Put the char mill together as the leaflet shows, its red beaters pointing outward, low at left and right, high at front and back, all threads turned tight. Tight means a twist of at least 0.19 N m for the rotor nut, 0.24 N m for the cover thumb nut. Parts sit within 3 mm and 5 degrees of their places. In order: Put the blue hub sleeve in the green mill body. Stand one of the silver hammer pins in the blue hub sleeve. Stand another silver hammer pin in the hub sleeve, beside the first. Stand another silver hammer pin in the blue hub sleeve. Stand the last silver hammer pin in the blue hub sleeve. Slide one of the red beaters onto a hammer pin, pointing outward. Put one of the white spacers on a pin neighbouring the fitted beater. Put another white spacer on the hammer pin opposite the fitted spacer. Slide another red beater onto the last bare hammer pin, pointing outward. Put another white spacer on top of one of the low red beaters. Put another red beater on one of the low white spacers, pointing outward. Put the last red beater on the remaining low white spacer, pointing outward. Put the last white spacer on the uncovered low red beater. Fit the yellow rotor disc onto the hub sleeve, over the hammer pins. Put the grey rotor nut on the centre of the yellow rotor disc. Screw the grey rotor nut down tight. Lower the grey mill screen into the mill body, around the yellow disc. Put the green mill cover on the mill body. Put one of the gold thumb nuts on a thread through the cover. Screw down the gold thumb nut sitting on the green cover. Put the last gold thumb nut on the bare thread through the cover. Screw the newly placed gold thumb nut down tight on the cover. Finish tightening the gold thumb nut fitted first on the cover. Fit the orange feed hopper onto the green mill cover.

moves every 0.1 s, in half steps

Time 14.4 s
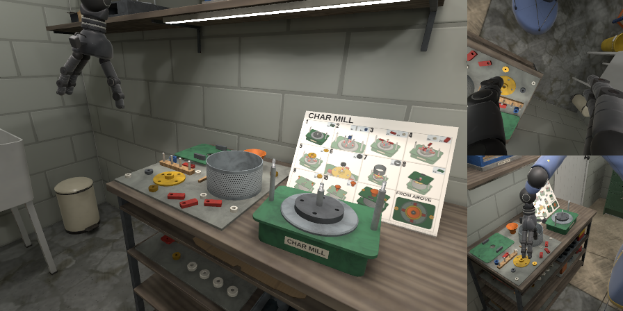C520 R396526446483598496403484520152t500408677i515590678m485590678e483390378

R512498513503500486500e453468505
R513498511503500486500e455472505
R513498509502500487500e459474502
R512498508503500490500e464478500
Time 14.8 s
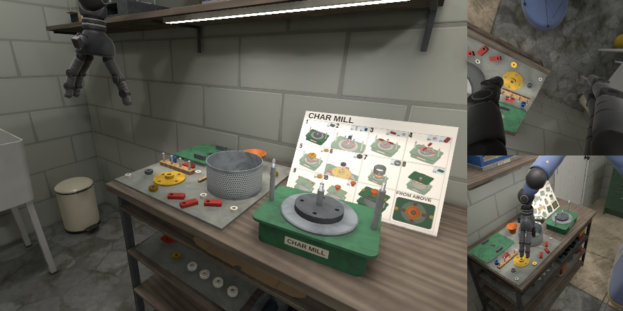C520 R400526448492600498402492520152t500408677i515590678m485590678e473384378

R510496507503500490500e466480501
R508496506503500490500e470484501
R508496506502502492500e475488501
R506496505501502494500e479490501
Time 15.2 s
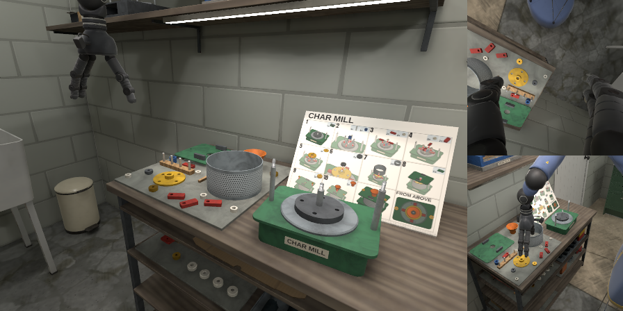C520 R403525450497600499402498521152t500408677i515590678m485590678e466380377

R504496504500500496500e483492503
R503496504502500496500
R502496501502500496500
hold
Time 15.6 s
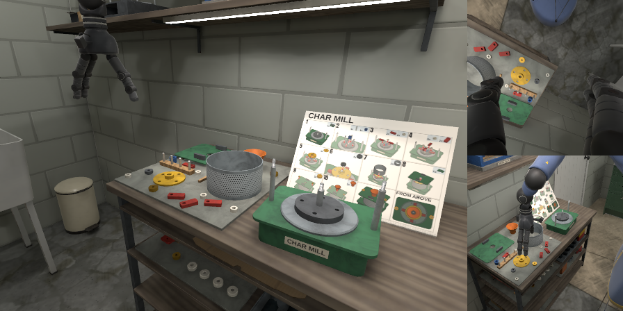C520 R404525451500600500402500521152t500408677i515590678m485590678e464378377

hold
hold
B500505495
B500515484
B501528471
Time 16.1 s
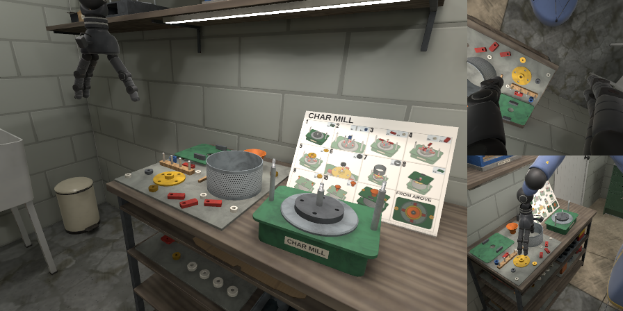C520 R405525451500600500403500523152t500408677i515590678m485590678e462378376

R490498502 B502541459
B502551448
B503557441
B503560438
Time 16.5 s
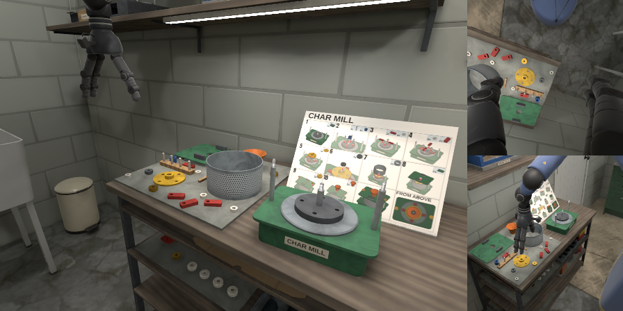C520 R407525453500600500407500537152t500408677i515590678m485590678e453378371

B503560439
B503557442
B502550449
B501540460
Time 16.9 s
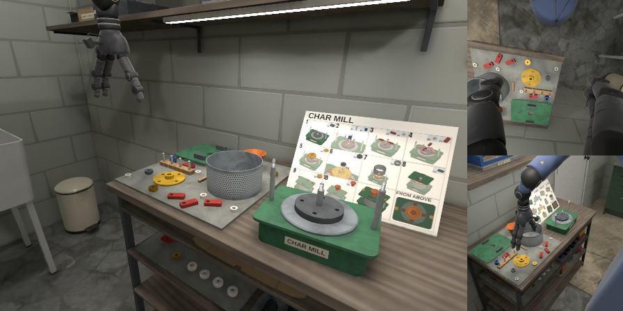C520 R412525454500600500415500553152t500408677i515590678m485590678e444378364

B501528472
B501515485
hold
hold
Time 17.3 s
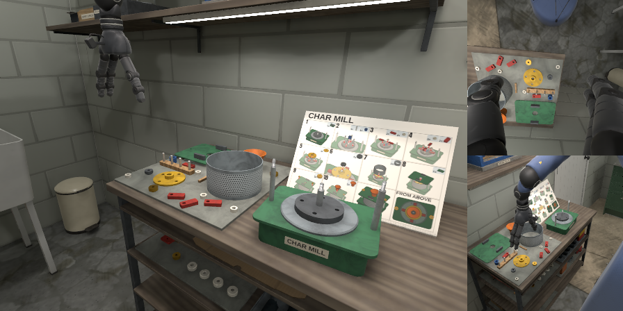C520 R414525455500600500418500557152t500408677i515590678m485590678e440378363

hold
hold
hold
hold
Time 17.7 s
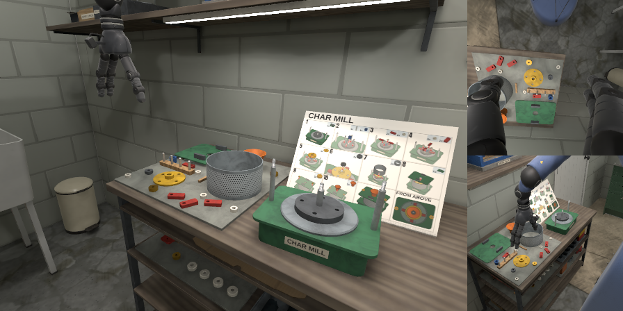C520 R414525454500600500418500557152t500408677i515590678m485590678e440378363

hold
hold
Rt500506500i500494500m500494500
R496496500t500512500i500488500m500488500
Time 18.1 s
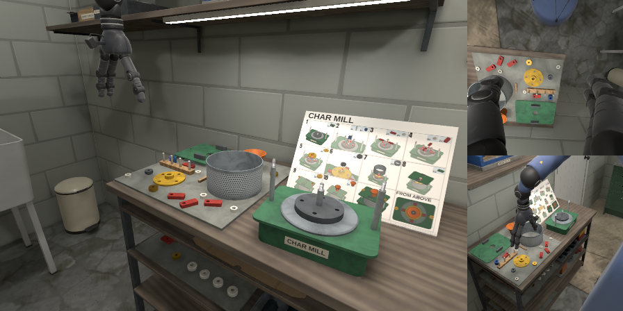C520 R414525454500600500418500557152t500410677i515589678m485589678e440378363

R496496503t500511500i500489500m500489500
R497498505t500509499i500490499m500490499
R500502509t500507499i500489499m500489499
R502506510500502500500t500506500i500489500m500489500
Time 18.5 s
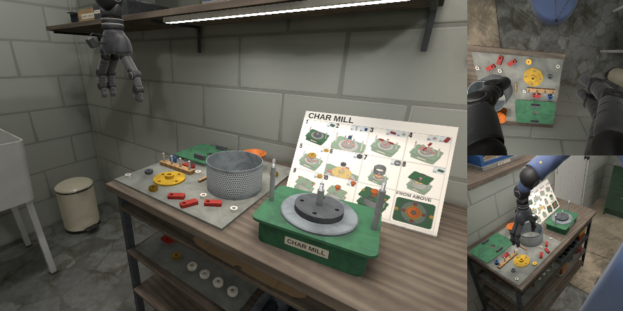C520 R414525456500600500418500557127t500423677i515573678m485573678e440378364

R503510513t500506500i500488500m500488500
R503514517500502500500t500507500i500487500m500487500
R505520521t500508500i500488500m500488500
R506522523501502498500t500508500i500488500m500488500
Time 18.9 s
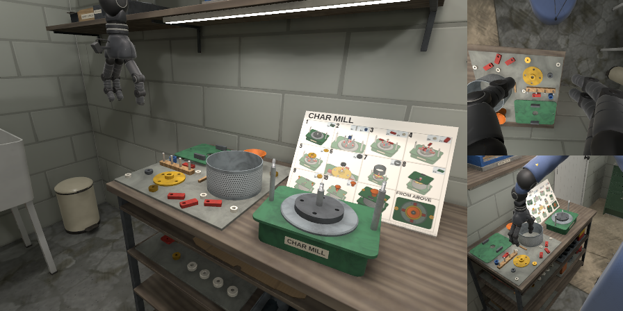C520 R416529459500600500419500558104t500432677i515558678m485558678e441381368

R508526524501504498500t500509500i500488500m500488500
R507528526500504500500t500509500i500488500m500488500e503524530
R507528526t500510500i500488500m500488500
R508528524501502498500t500510500i500488500m500488500
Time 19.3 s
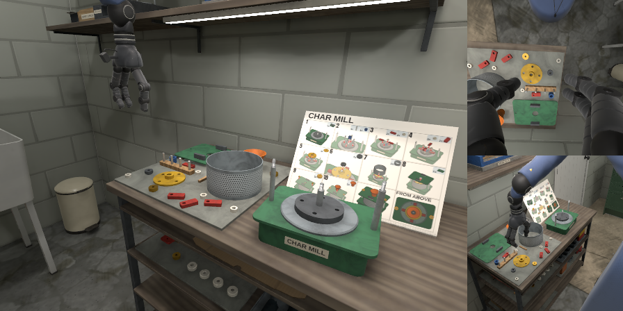C520 R418535465500600500420500560079t500443677i515544678m485544678e441386374

R508530524501504498500t500510500i500488500m500488500
R507530526t500511500i500489500m500489500
R509528527502502501500t500512500i500495500m500495500
R509528527502504501500t500512500i500496500m500496500e521542526
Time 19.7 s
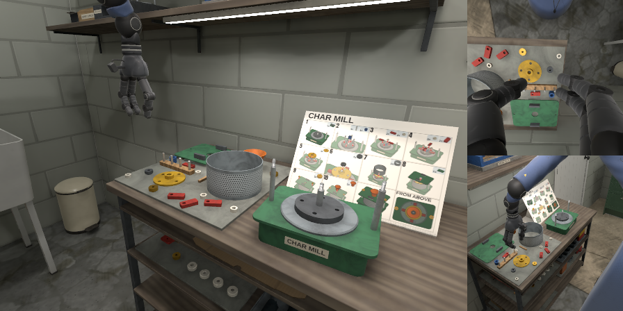C520 R420542470500600500421500562053t500456677i515531678m485531678e443392380

R510528525501504498500t500512500e529552523
R508530524t500503499i500496499m500496499e522550527
R507530526500502500500t500511497i500490498m500490498e509538527
R507528526500504500500t500502500i500499500m500499500
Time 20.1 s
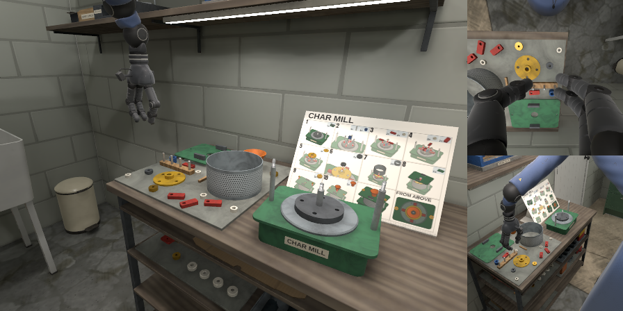C520 R423549476499600500423500563038t500466676i515527677m485527677e446401385

R507528526501504498500t500511498i500494499m500494499
R507528526t500499501i500505501m500505501
R508530524501502498500
R510528525501504498500e515546523
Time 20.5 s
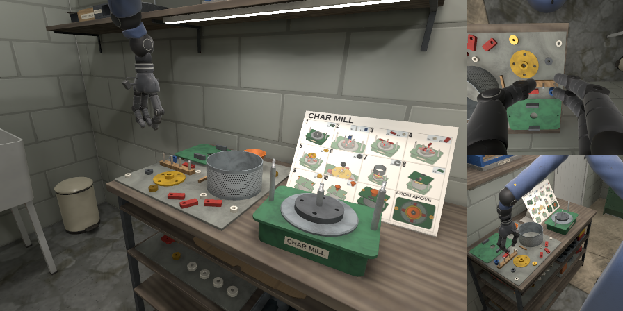C520 R425556482500600500424500565034t500471676i515527678m485527678e446407391

R508528524t500498501e526558520
R507530526502502501500e516552521
R507530526500504500500
R507528526501504498500
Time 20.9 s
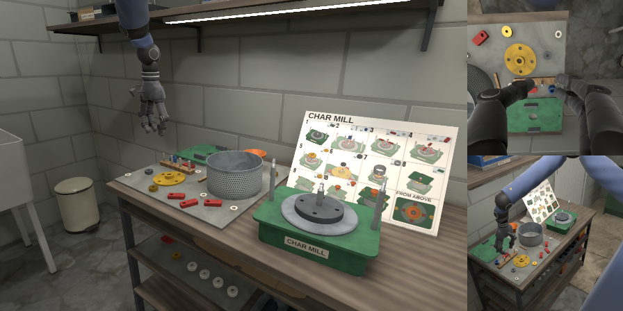C520 R428563487499600499426500567038t500469677i515529678m485529678e449417395

R507528526
R510528525501502498500
R510530525500504500500e507550521
R507530526e516560517
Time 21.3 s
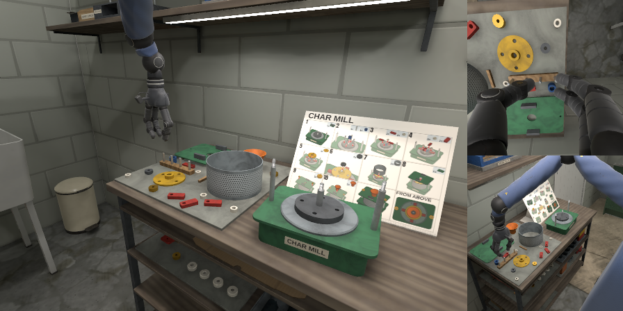C520 R430569493500600499427500569038t500469677i515529678m485529678e449424400

R508530524501502498500e510556521
R510528525501504498500e497542523
R506528528
R507528526501502498500e501550521
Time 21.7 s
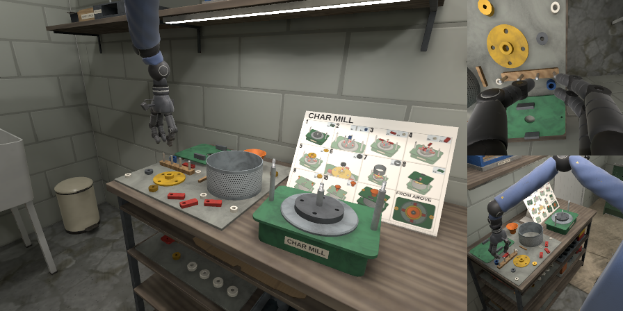C520 R433576499500600499429500570038t500469677i515529678m485529678e449434404

R508528524501504498500e510560516
R511530523
R509530522500502500500
R505528521501502498500
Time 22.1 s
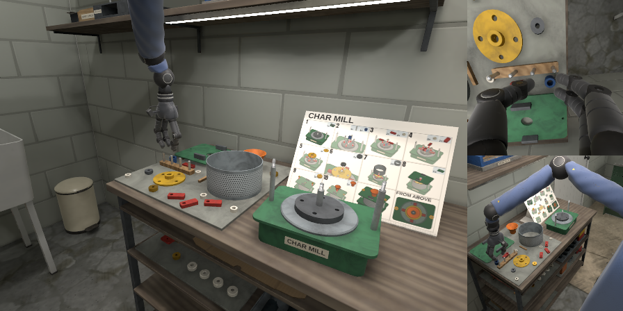C520 R435583504500600499430500572038t500469677i515529678m485529678e450443408

R504524518503502499500
R504522515503502499500e497540514
R504518513e502544510
R503518508500502500500e503542508
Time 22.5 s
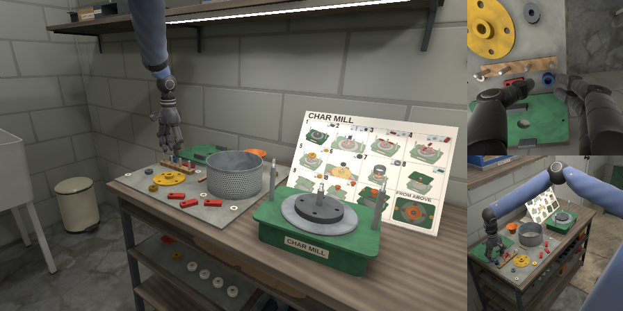C520 R436589508500600500431500573038t500469677i515529678m485529678e449451410

R502512505e502530505
R496508503
R497506501
hold
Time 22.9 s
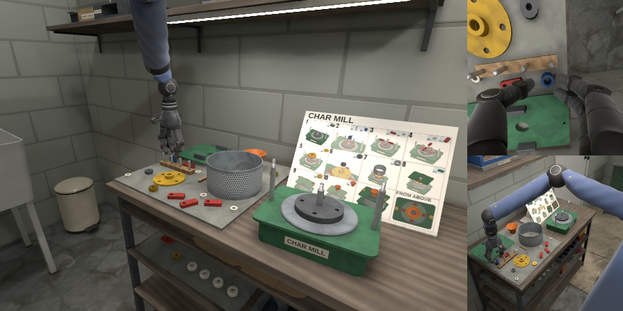C520 R437591509500600500432500573038t500469677i515529678m485529678e450454411

hold
hold
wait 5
R495516502
R494532504
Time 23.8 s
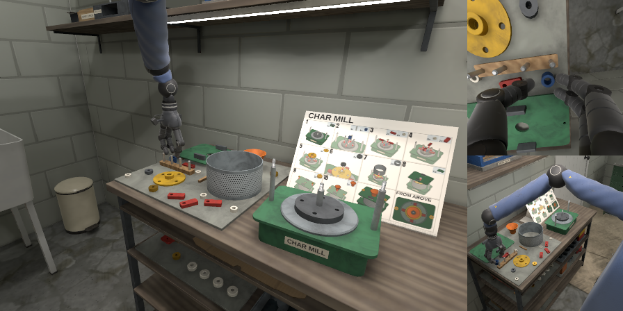C520 R437593509500600500432500573038t500469677i515529678m485529678e450455411

R494534504
R497526501
R498512499
R498502499501500498500
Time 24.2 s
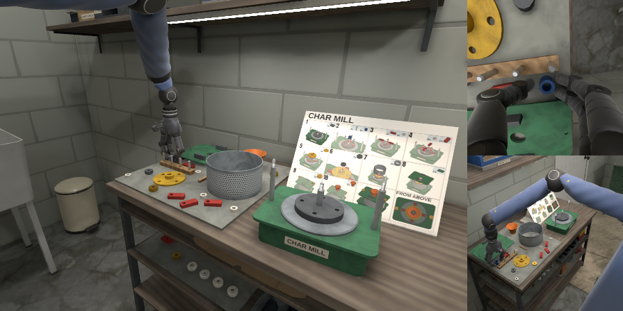C520 R436599509500600500432500573038t500469677i515529678m485529678e449460412

hold
hold
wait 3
R499498497
hold
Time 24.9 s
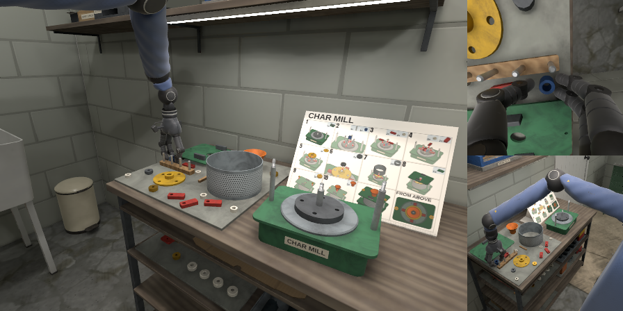C520 R437599509500600500432500573038t500469677i515529678m485529678e449460412

hold
hold
Rt500505500i500496500m500496500
hold
Rt500505500i500496500m500496500
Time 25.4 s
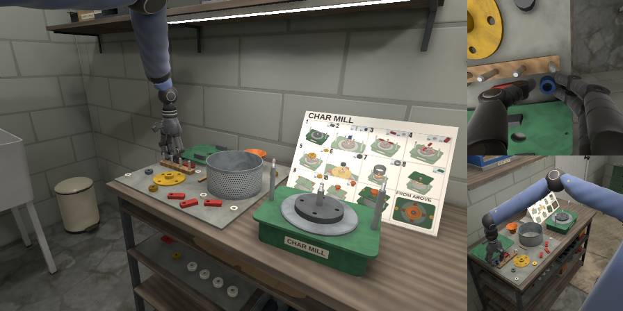C520 R437599509500600500432500573032t500472677i515526678m485526678e449460412

Rt500505500i500496500m500496500
Rt500505500i500496500m500496500
Rt500505500i500496500m500496500
Rt500505500i500496500m500496500
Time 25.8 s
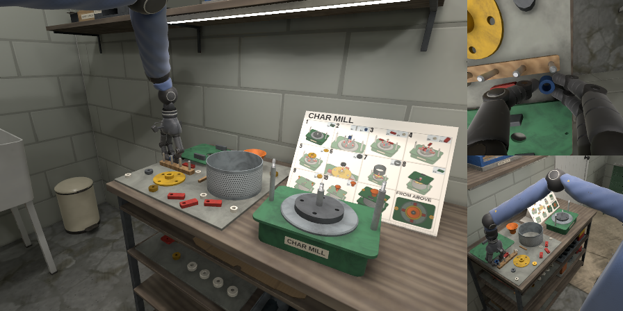C520 R437599509500600500432500573022t500478677i515522678m485522678e449460412

Rt500501500i500501500m500500501
Rt500503498i500498499m500498499
Rt500506497i500496498m500496498
Rt500508497i500494498m500494497
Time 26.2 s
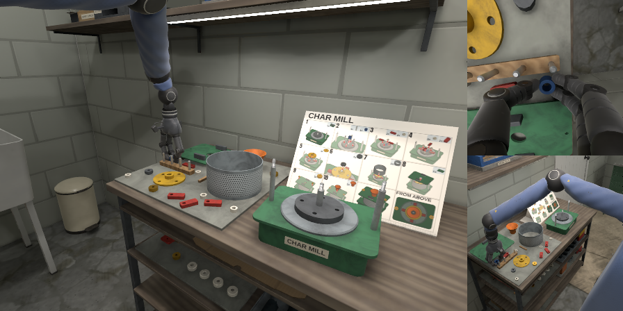C520 R437599509500600500432500573020t500479676i515522677m485522678e449460412

Rt500507498m500494498
R498494499
R499490497
R503480495
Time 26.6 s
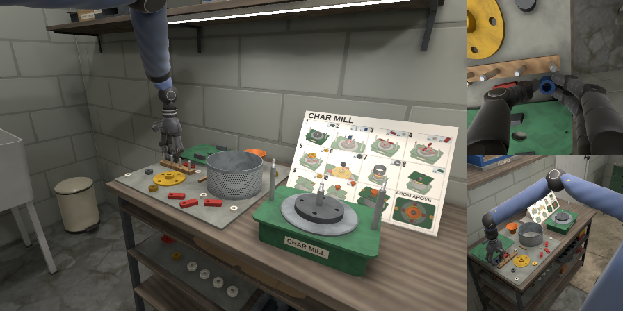C520 R437598509500600500432500573020t500480676i515521677m485522678e449459412

R507470490
R516462481e512474486
R525456472
R535450461
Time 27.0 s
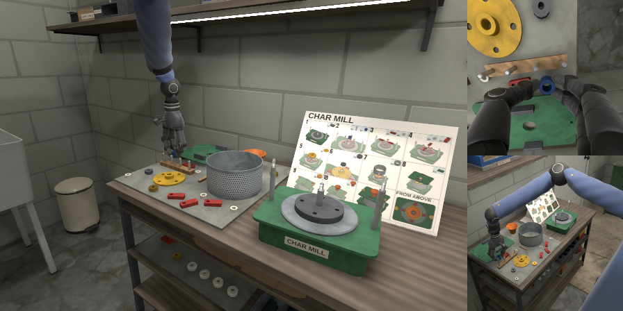C520 R441590504501600501432500573020t500480676i515521677m485522678e453453408

R545446451
R554446440e543462445
R563444431499502502500e545456437
R571448424e547462432
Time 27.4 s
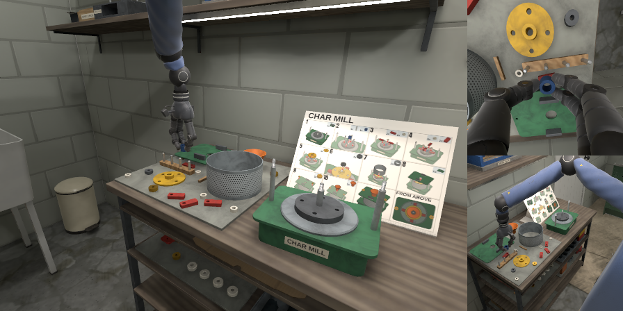C520 R455578491500600501432500574019t500480676i515521677m485522678e463442394

R576454419498502499500e548466426
R579462417e545470424
R580466415e543474423
R580466415e545484418
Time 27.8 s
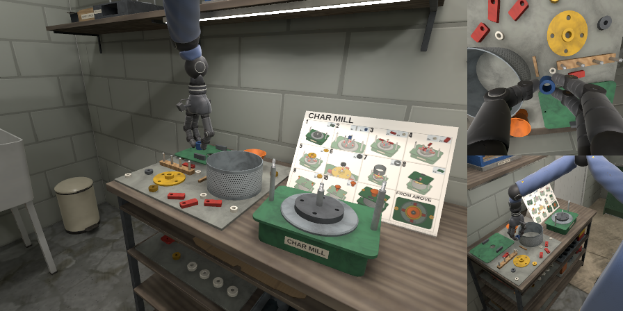C520 R473570472501600501433500574019t500480676i515521677m485522678e474434376

R581466413497502501500e552504410
R581466413
R581468413
R580466415
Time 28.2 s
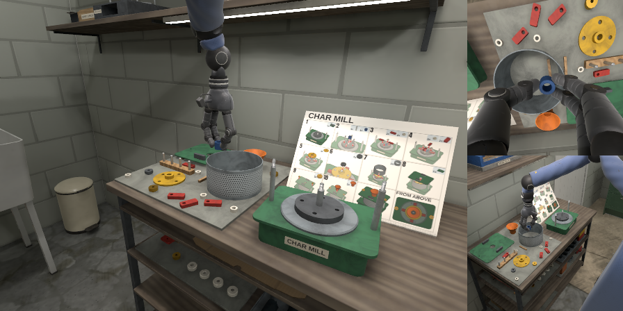C520 R491564453500600500433500574019t500480676i515521677m485522678e484432355

R581468413498502499500e535510412
R581468413
R581468413
R580466415498502499500
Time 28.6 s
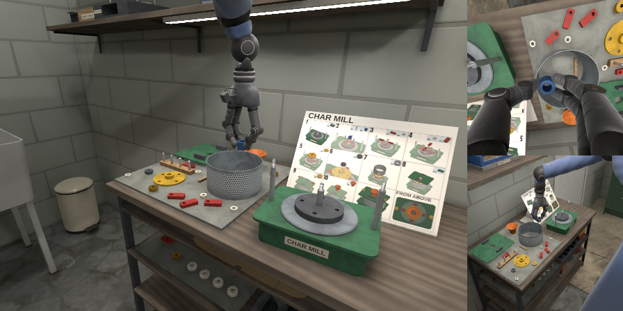C520 R510557434500600500434500575019t500480676i515521677m485522678e490432335

R579468412e510490431
R579474412e508492435
R580480415e507496441
R580490415498502499500e514522440
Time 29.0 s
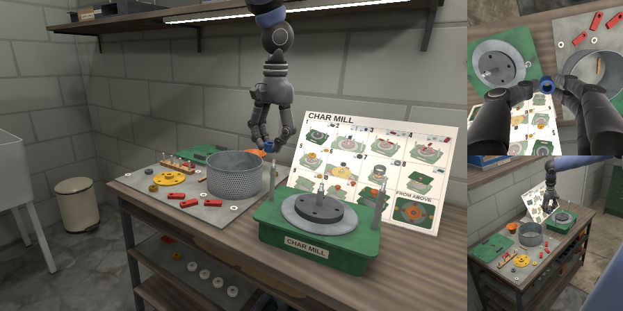C520 R528553415500600500435500576019t500480676i515521677m485522678e493429319

R580496415e518538437
R577506418e512532448
R570512423e508522462
R560516434498502499500e507522472
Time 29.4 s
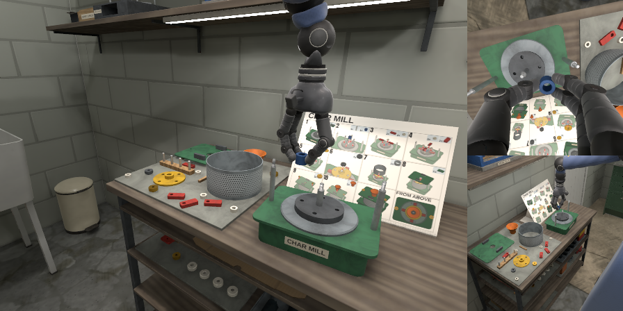C520 R545555398500600500435500576019t500480676i515521677m485522678e495435306

R549518446e506520483
R540520455e504518487
R531516464
R521510475
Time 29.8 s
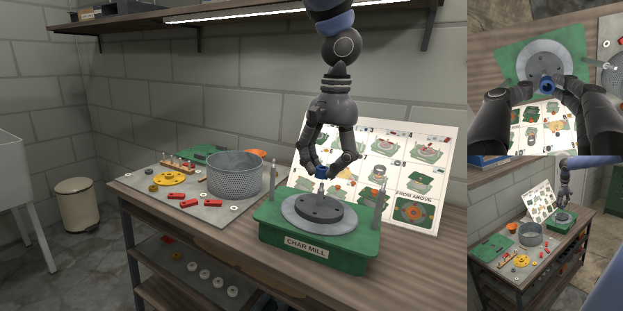C520 R554560389499600500436500577019t500480676i515521677m485522678e496438302

R512506486e505522494
R504502493e506524496
Re504516502
hold
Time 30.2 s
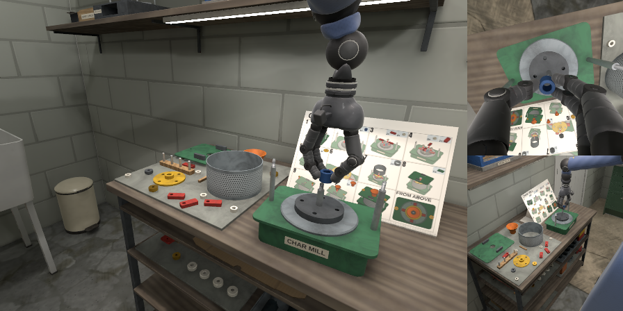C520 R555561387500600500436500577019t500480676i515521677m485522678e497441300

hold
hold
hold
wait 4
R495496502
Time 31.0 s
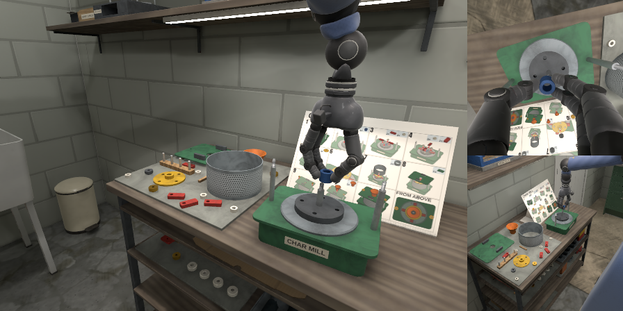C520 R555561388500600500436500577019t500480676i515521677m485522678e497441300

hold
hold
hold
R491498504
R487502507
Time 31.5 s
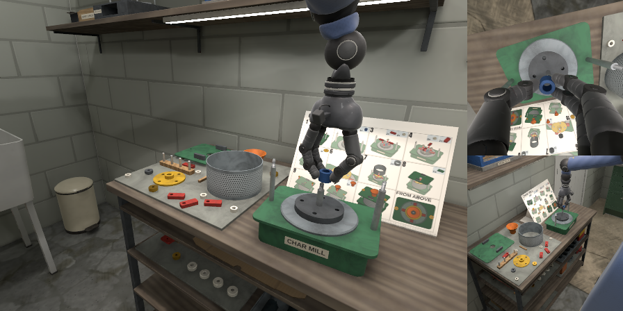C520 R555561388500600500436500577019t500480676i515521677m485522678e497441300

R490506506
R494506504
R496508500
R496510500
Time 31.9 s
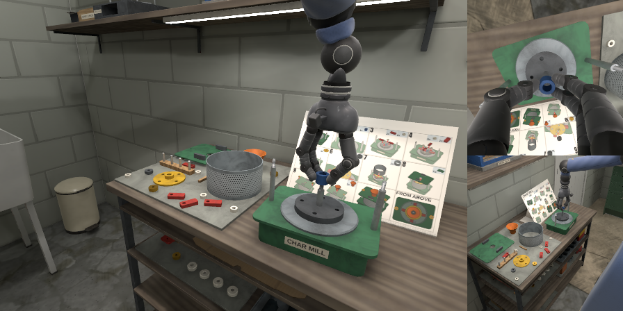C520 R554563389500600500436500577019t500480676i515521677m485522678e497442301

R497516501
R497522501
R496528500
R498528499501500498500
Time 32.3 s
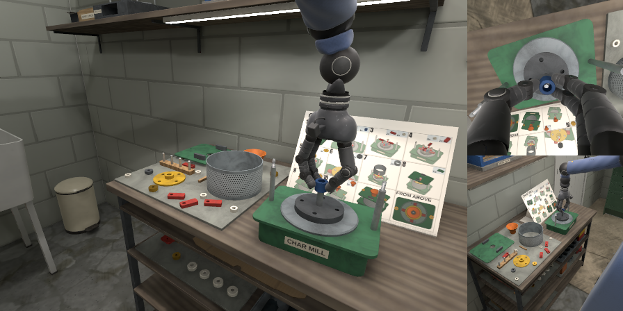C520 R554569389500600500436500577019t500479676i515521677m485522678e498445302

R497526501e510542498
R496526500
R496528500
R497526501
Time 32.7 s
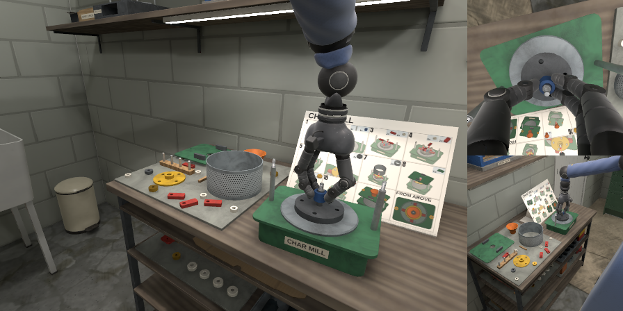C520 R554575389500600500436500577019t500479676i515521677m485522678e499451301

R497516501
R497506501
R496500500
hold
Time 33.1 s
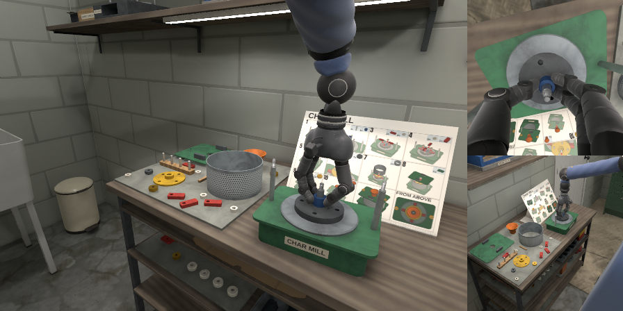C520 R554578389500600500436500577019t500479676i515520677m485521678e500452301

hold
Rt500505499i500498500m500496499
Rt500502500i500499500m500499500
Rt500499500i500501500m500501500
Rt500498500i500502500m500502500
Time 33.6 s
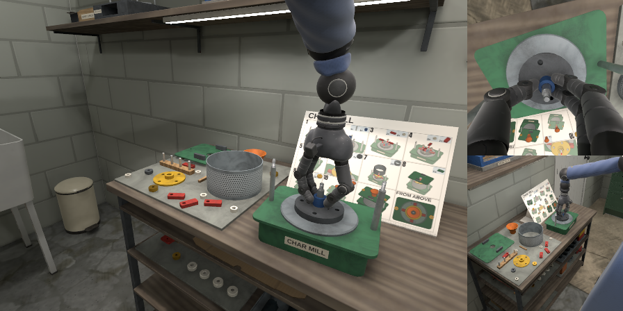C520 R554578389500600500436500577021t500478677i515521677m485522678e500453301

R498500499t500497499i500504500m500504500
R498498499
Rt500498500
Rt500497500
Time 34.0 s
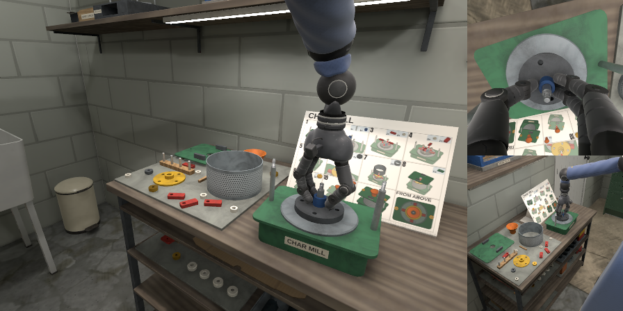C520 R554578389500600500436500577029t500474676i515525677m485526678e500453301

Ri500501500
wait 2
R497492501
R497488501
R496480500
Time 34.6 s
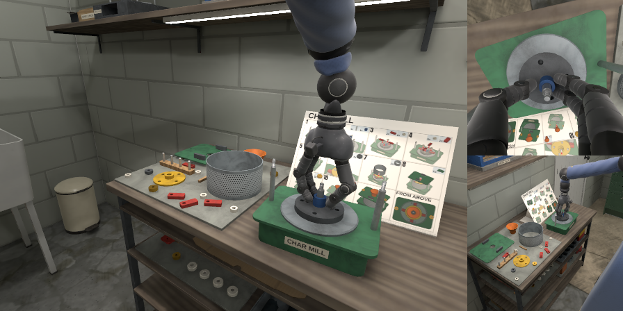C520 R554577389500600500436500577030t500473676i515525677m485526678e500452301

R496472500i500501500
R497464501
R495456502500502500500
R489450508
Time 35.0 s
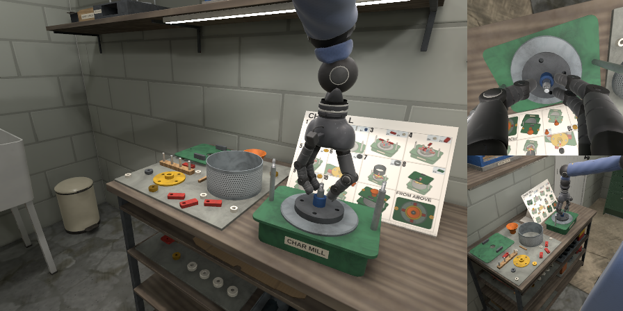C520 R554571389501600500436500577031t500473676i515526678m485526678e499449299

R480448517500502500500
R471446528500506500500e496478518
R462446537500508500500e495474524
R449454548500510500500
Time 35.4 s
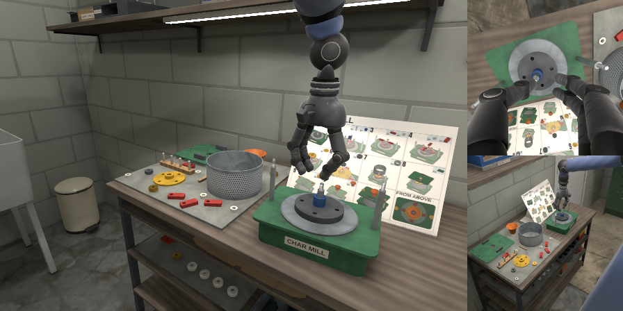C520 R548560394501600501439500579031t500473676i515526678m485526678e498443301

R439462559499512502500
R429474570499512502500
R421484579500514500500e497496555
R413494584500516500500e497500564
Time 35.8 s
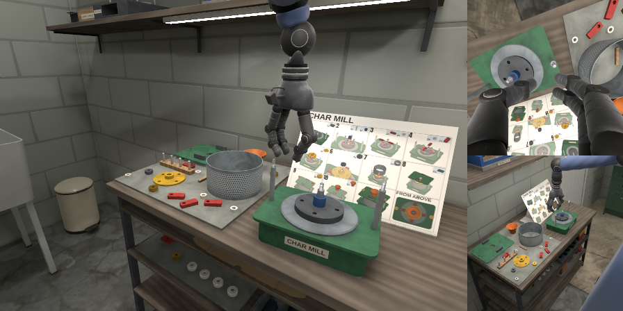C520 R534554409501600500447500585031t500473676i515526678m485526678e497441309

R412502588501518503500e497506568
R409510589501518503500e495504573
R412516588502516501500e488492583
R412522588502516501500e487500585
